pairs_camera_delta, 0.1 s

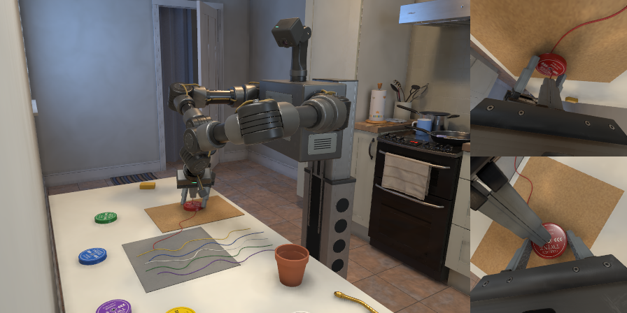R -147 165 1288, -17 96 -24, -94 -9 32, 69. L -146 130 1264, -11 61 78, -98 5 -18, 0. Base. Camera 503, 0 -97 -25

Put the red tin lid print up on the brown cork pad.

R: position x=+0 y=+1 z=+0 grip=-6 | L: position x=+1 y=+2 z=+1 rotation rx=+0.0 ry=+0.0 rz=+0.1 grip=+1 | base forward=+0 left=+0 turn_left=+0.0
